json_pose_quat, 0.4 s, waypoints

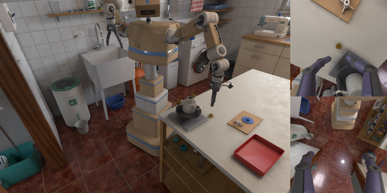R 337 -84 384, 0 0 -100, 0 100 0, 126, tips 0 -74 146, 0 74 147. L 271 650 116, 1 1 -100, 97 26 1, 40, tips 0 29 146, 0 -28 147. Base. Camera 1150 822 702, -66 -52 -55, -60 80 -5
{"right": {"position": [0.337, -0.084, 0.384], "rotation": [0.002, 0.000, -1.000, 0.002], "gripper": 0.126, "thumb": [0.000, -0.074, 0.146], "index": [0.000, 0.074, 0.147]}, "left": {"position": [0.271, 0.650, 0.116], "rotation": [0.000, 0.608, 0.794, 0.004], "gripper": 0.040, "thumb": [0.000, 0.029, 0.146], "index": [0.000, -0.028, 0.147]}, "base": [0.000, 0.000, 0.000]}

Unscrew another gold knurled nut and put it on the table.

{"right": {"position": [0.336, -0.083, 0.384], "rotation": [0.001, 0.000, -1.000, 0.001]}, "left": {"position": [0.280, 0.615, 0.168], "rotation": [0.001, 0.889, 0.457, 0.002], "gripper": 0.041, "index": [0.000, -0.029, 0.147]}}
